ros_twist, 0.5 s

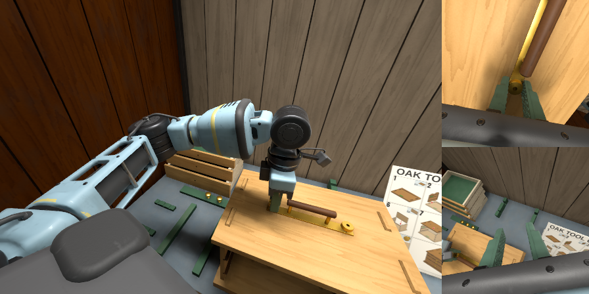R 662 -103 533, 46 51 -72, 75 -67 0, 34. L 443 130 254, 0 -2 -100, -92 -39 1, 22. Base. Head 37 31. Camera 119 55 600, 68 52 -51, 60 -80 0

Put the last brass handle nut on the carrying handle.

right_twist: {linear: {x: 0.000, y: 0.000, z: 0.000}, angular: {x: 0.00, y: 0.00, z: 0.00}}
right_gripper: {position: 0.034}
left_twist: {linear: {x: 0.000, y: 0.000, z: -0.004}, angular: {x: 0.01, y: -0.01, z: -1.50}}
left_gripper: {position: 0.000}
cmd_vel: {linear: {x: 0.000, y: 0.000}, angular: {z: 0.000}}
head: {pan: 0.00, tilt: 0.00}
